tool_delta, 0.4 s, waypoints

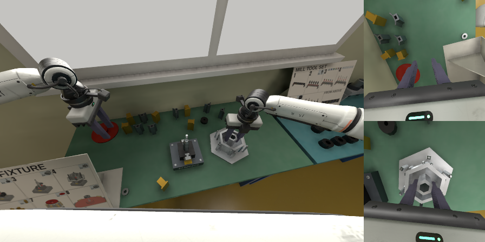R 250 537 305, 0 100 0, 100 0 -7, 40. L -310 425 281, -1 100 0, 10 0 -100, 44. Base. Head 1 52. Camera 601, 0 79 62, 100 0 0

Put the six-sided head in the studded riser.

R490476430504498503490 L500501500 B500500500
